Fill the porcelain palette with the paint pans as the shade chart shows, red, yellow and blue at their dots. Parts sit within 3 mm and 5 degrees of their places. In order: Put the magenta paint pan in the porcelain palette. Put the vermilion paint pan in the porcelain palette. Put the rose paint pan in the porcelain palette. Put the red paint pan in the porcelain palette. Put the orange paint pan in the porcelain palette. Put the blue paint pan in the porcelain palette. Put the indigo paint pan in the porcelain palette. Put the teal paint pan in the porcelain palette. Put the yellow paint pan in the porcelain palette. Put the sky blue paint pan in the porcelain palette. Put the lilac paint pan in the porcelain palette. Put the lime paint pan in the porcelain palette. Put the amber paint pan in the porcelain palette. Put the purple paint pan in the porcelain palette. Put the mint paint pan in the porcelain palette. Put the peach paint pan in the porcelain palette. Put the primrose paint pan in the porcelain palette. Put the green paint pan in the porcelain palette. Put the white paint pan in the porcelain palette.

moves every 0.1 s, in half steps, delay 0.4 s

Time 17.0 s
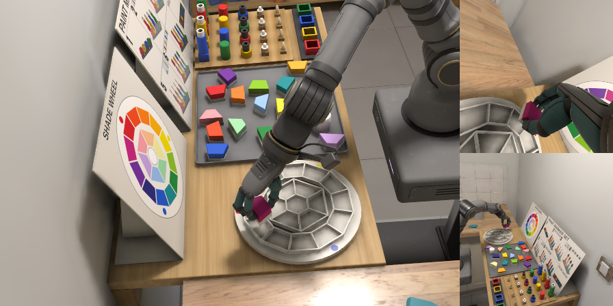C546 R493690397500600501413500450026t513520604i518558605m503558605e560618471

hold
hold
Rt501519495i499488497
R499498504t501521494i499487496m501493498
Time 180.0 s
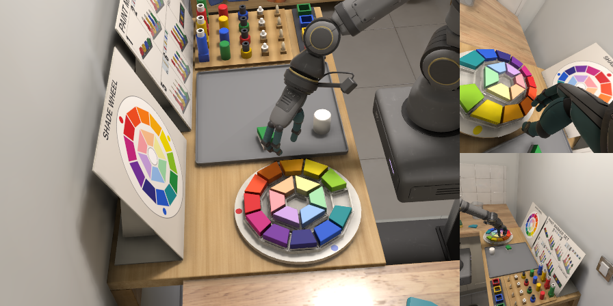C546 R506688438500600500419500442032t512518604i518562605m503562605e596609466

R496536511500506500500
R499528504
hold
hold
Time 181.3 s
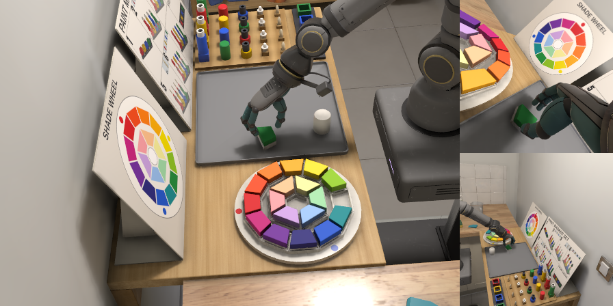C546 R499697456500600500403500474038t512514604i518565605m503565605e590609468

hold
hold
Rt501504500i500498500m500497500
Rt501506500i500495500m500495500
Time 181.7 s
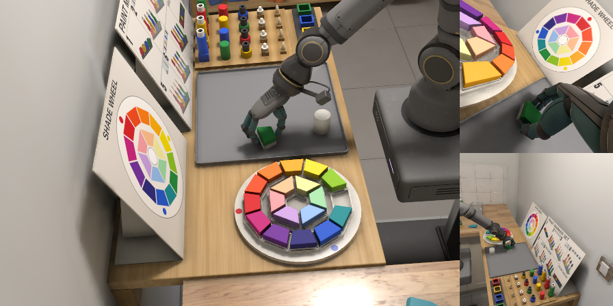C546 R499702455500600500403500474038t512514604i518565605m503565605e586609472

Rm500495500
Rt500505500i500495500m500495500
Rt500501500i500499500m500499500
Rt501513497i500492498m501496498
Rt502525492i499485496m501492497
Rt503533486i499479493m501489496
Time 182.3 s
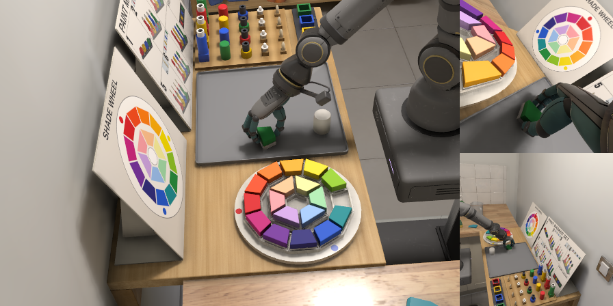C546 R499702455500600500403500474031t513518604i518562605m503562605e586609472

R499494502m500489496
R499468502i499479493m500487496
R499438502t503529488m500488496
R503428497500492500500t503526491i500482495m500489497
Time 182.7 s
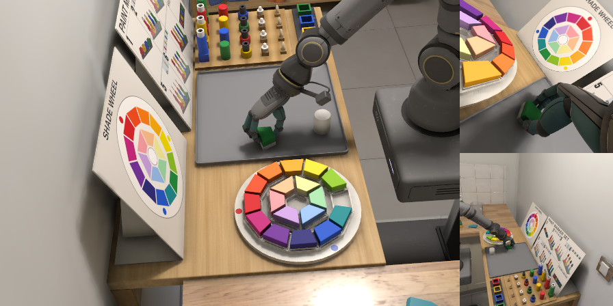C546 R499702455500600500403500474026t513521604i518559605m504559605e586609472

R509436488500480500500t502521493i501485496m500492498
R515452478500460500500t501517495i501488497m500493498
R520464469500442500500t501514496i500490498m501494498
R527476461500424500500t500511497i499492498m501495498
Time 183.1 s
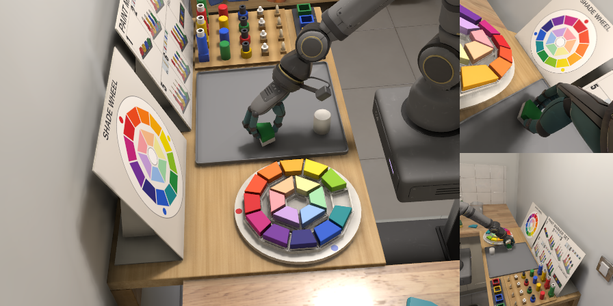C546 R499698456500600500403500474025t513522604i517559605m503559605e589609469

R532486454500414500500t500509498i499494499m500496499
R534494451500408500500t501510498i499493499m500495499
R534498451500406500500t501516496i500490498m500494498
R534500451498406499500t502520494i500487496m500493497
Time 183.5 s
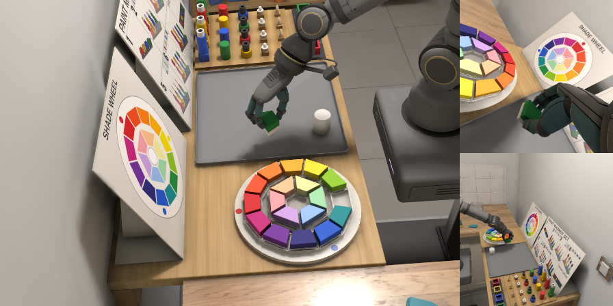C546 R501688452500600500411500455026t513521604i518559605m503559605e595609466

R534500451499406497500m500492497
R534500451499406497500t501519495i499488497m500493498
R534500451500406500500
R535500451500408500500t502521494e439516526
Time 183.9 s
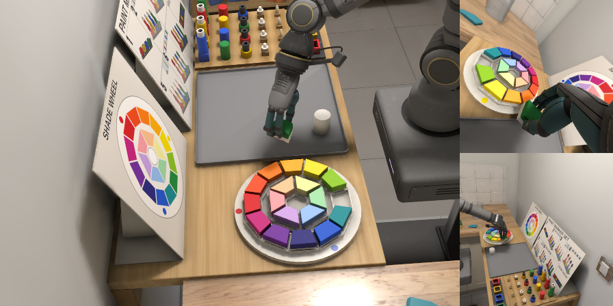C546 R508686443500600500448500415026t513520604i517559605m503559605e591609470

R536498449500408500500t502519494i500488497
R534498451498408499500t501517495i500489497
R534498451498406499500t501515496i500490497
R534500451500408500500m500494498
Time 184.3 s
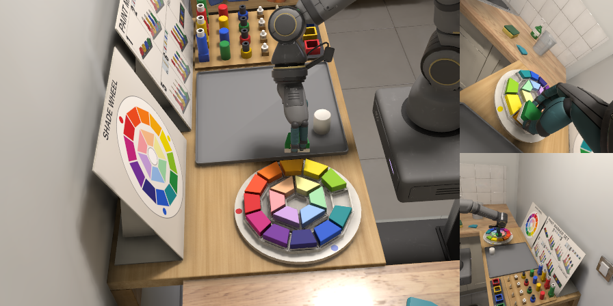C546 R513686435500600500496500400025t513520604i517558605m503559605e581610474

R534500449500408500500i500491498
R536500449500408500500
R535502451500410500500
R531504458500420500500t501516496i500489498
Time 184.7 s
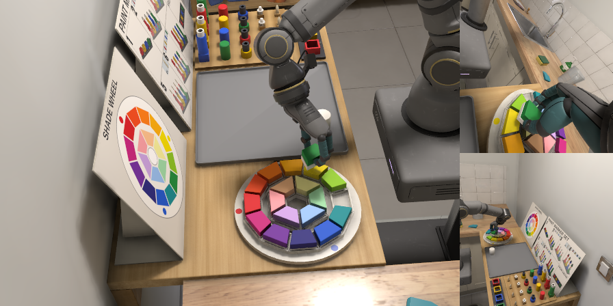C546 R520686425500600500558500419026t513520604i518559605m503559605e569614478

R524506464500432500500
R518508475500452500500
R513514483500468500500t501514497i499491498m501494499
R507526494t501513497i499492498m501495499
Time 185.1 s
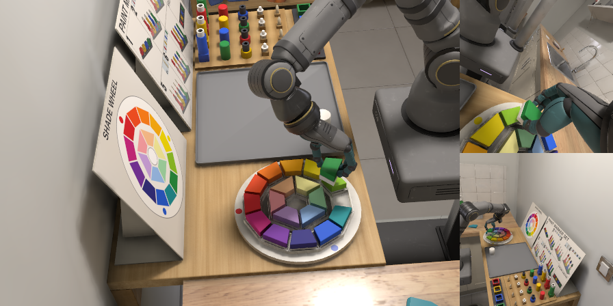C546 R527686416500600500593500464026t513521604i518559605m503559605e557620474

R503536499t500511497i500493498
R499530502t500510498i500494499m500496499
Rt500509498i500495499
R499502502t501512497i500494498
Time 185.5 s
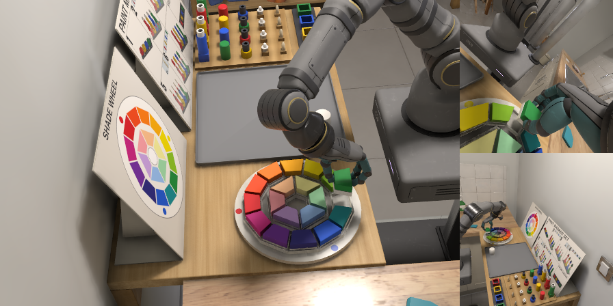C546 R531688411500600500600500498026t513520605i518559606m503559605e552624468

hold
hold
Rt501515496i499491498m500494498
R499498502500498500500t502519495i499488497m500493497
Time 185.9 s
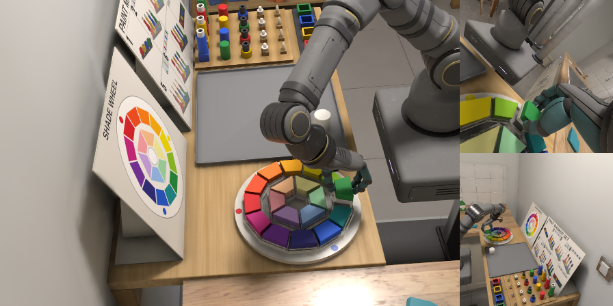C546 R531693410500600500600500500026t513520605i518559606m503559606e550626467

R499502502t502520494m500492497
R500508504500496500500
R500516504500496500500
R500520504
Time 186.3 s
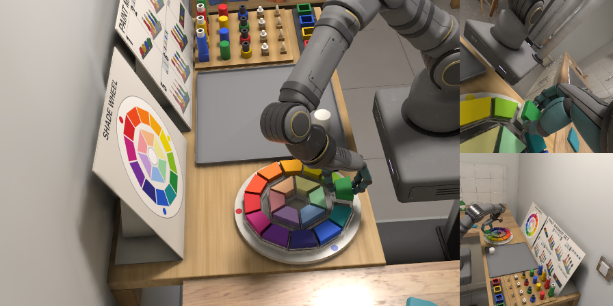C546 R531693410500600500600500500026t513520604i518559605m503559606e550626467

R501522503
R499522502
R500520500t501519495m501493498
R500518500
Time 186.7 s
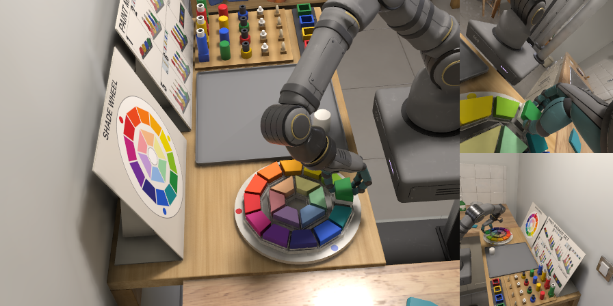C546 R531694410500600500600500502025t513520604i518559605m503558605e550626467

R501512503
Rt501517495i500490497m500494498
R499500502t501516496i500491498
Rt501515496
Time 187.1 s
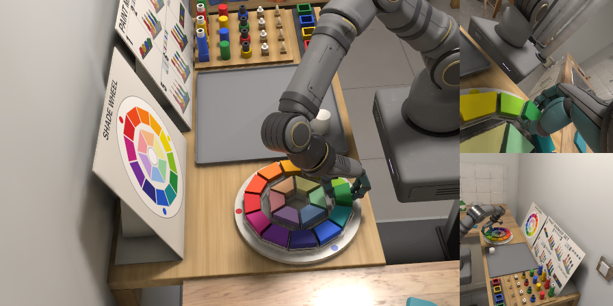C546 R531699410500600500600500502025t513520604i518559605m503558605e549628467

Ri500492498
Rt501514496m500495498
hold
hold
R501500503t502519495i499489497m500493498
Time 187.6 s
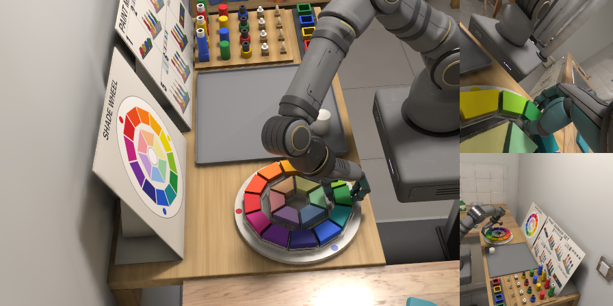C546 R531700410500600500600500502026t513520604i518559605m503559605e548628467

Rt502522494i499487497m500492498
Rt502523493i499486496
hold
Rt502521494i500488497
Rt502518495i500489497m500494498
Rt501514497i500492498m500495499
Rt500505499i499497499m500498499
Rt500499500i499500500m500501500
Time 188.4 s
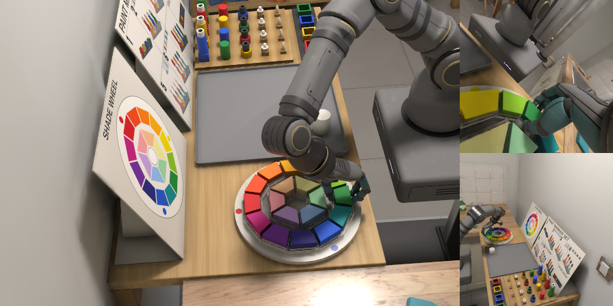C546 R531700411500600500600500502025t513520604i518558605m503558605e548628467

Ri500501500
Rt500499500i500502500m500502500
Rt500498500i500503500m500503500
Rt500498500i500503500m500503500
Ri500501500
hold
R501496503i500501500
R502490501i500501500
R502464501m501500500
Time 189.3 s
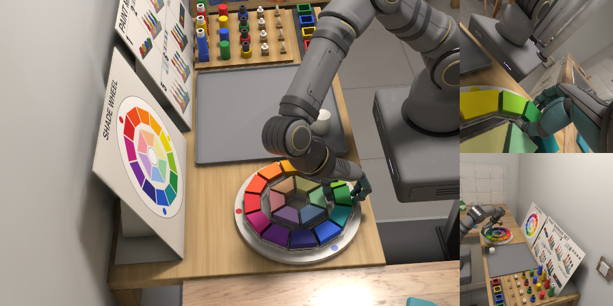C546 R531701411500600500600500502033t513516605i518562605m503562605e548628467

R500440504
R500436517500508500500
R499452536498518499500
R496472567500534500500
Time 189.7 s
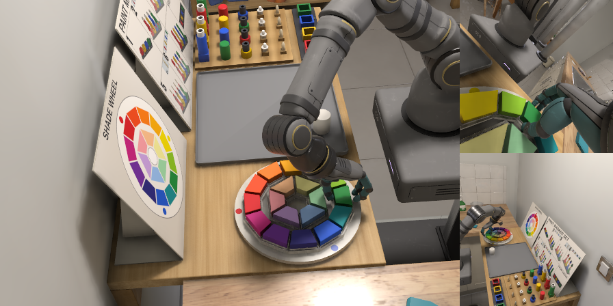C546 R532700411500600500600500502034t513516605i518563605m503563605e548628467

R494482594500550500500
R495488620501564498500
R495492637501574498500
R496496646501578498500
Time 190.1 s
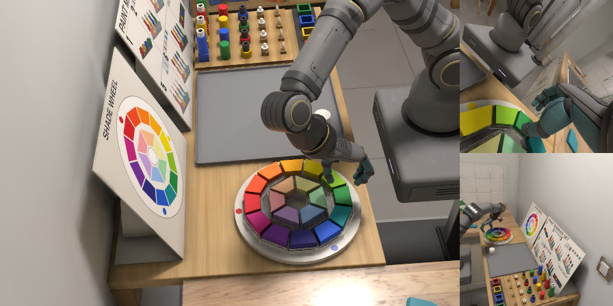C546 R532690413500600500600500498034t513516605i518563605m504563605e553624469

R496498646500578500500
R496500629500570500500
R496500607500558500500
R497500576501542498500
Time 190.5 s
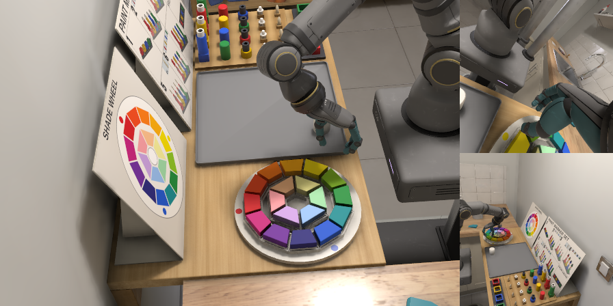C546 R531688435500600500590500457034t513516605i518563605m504563605e567615478

R498502551503528499500
R498516527
R498528512
R499526504500500500500
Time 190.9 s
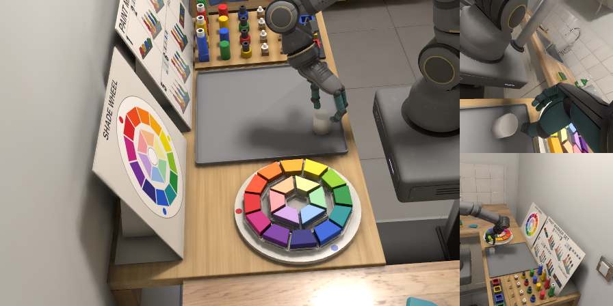C546 R530688457500600499565499424034t513516605i518563605m504563605e581610477

hold
hold
hold
R498500499t500498500i500502500m500503500
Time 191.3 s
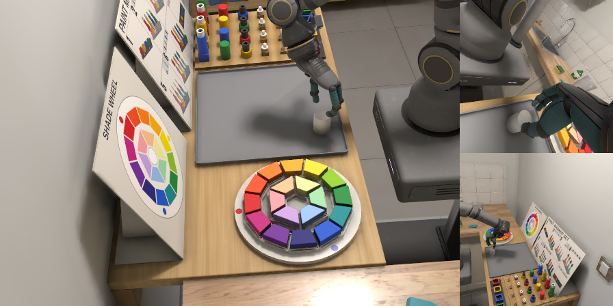C546 R530691462500600500558500418034t513516605i518563605m504563605e582610478

R496504499t500495500i500505500m500505500
R496520499
R498534499
R500536500
R500528500
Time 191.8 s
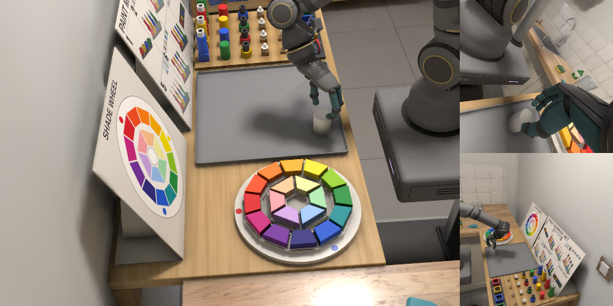C546 R530692462500600500558500418035t513515605i518563605m504563606e581610478

R499516502
hold
hold
hold
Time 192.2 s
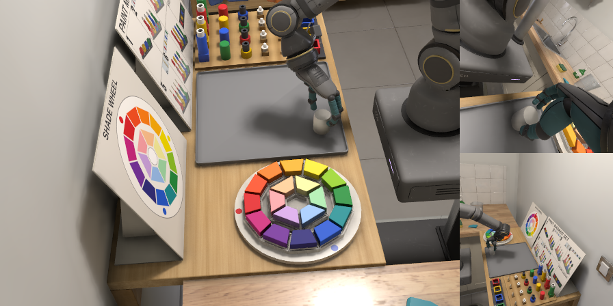C546 R529697462500600500558500419044t512511605i518568605m504567606e579611481

Rt500504500i500497500m500497500
Rt500506500i500495500m500495500
Rt500506500i500495500m500495500
Rt500505500i500495500m500495500
Ri500498500m500498500
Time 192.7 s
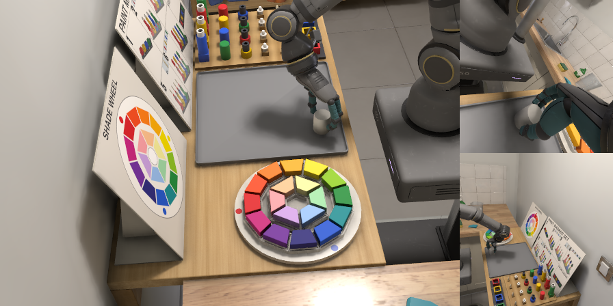C546 R529699462500600500558500418044t512511605i518568605m504567606e578611481

Rt501516496i500490498m500495498
Rt503528491i499483496m500491497
Rt503530489i499481494m500490496
R500494500t503527491m500488497
R500466500t502524492i500483495m500489497
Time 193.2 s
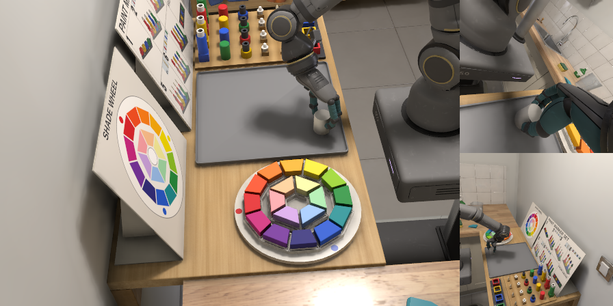C546 R529699462500600500558500418033t513516605i518562605m504562606e578611481

R498436499t501517495i500488497m501492498
R492426486t500511498i500493499m501495499
R487436467t500509498i499494499m501496499
R475454435t500509498i499495499
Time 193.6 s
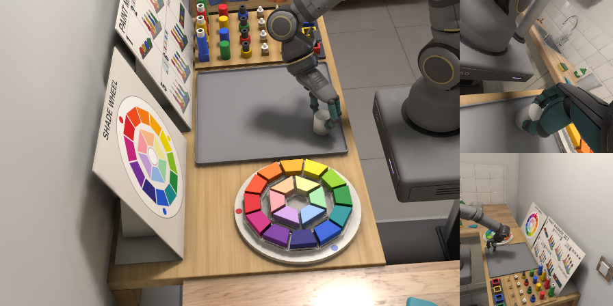C546 R529699462500600500558500418029t513520604i517561605m503561605e578611481

R464466409t500509498m500496499
R455478382t500510498
R448486365t500514497i500492498m500495498
R445494355t501516496i500490498m500494498
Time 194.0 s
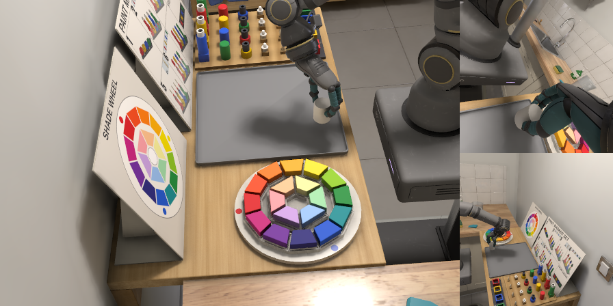C546 R528687460500600500558500419030t513518605i518561605m504561605e582610477

R444500353t501517496
R451504370
R458508390t501518496i499490498m501493498
R469510422t501517496
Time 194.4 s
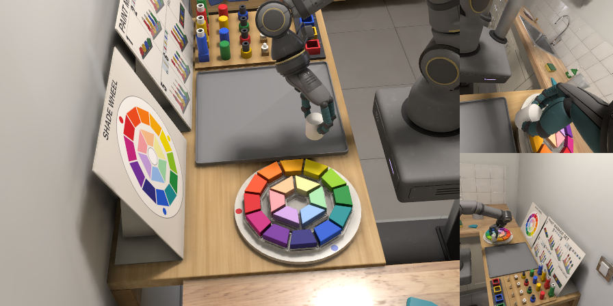C546 R521683441500600501558500419030t513518604i518561605m503561605e575612479

R480516450
R489528477t501515496i499491498m500494498
R496536492
R498528499t501514497i500492498m500494499
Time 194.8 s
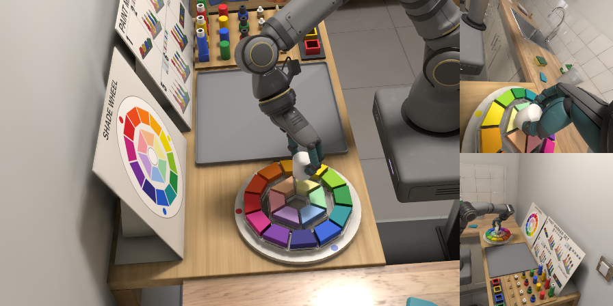C546 R514683419501600501558500419030t512518604i518560605m503561605e559619477

R499514502
Rt501515496i500491498
hold
hold
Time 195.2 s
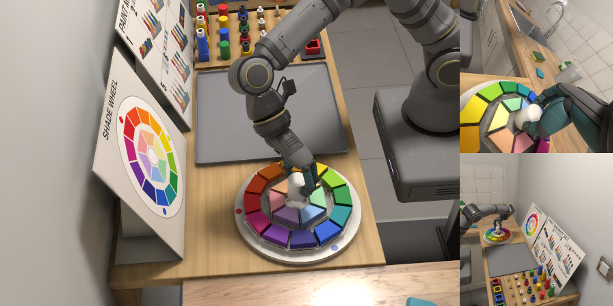C546 R510688410500600500558500418030t512518604i517560605m503561605e554623474

R501504503t501514497i499492498
R500512504
R500520504
R499522504t501515497i500491498m500494498
R499522502
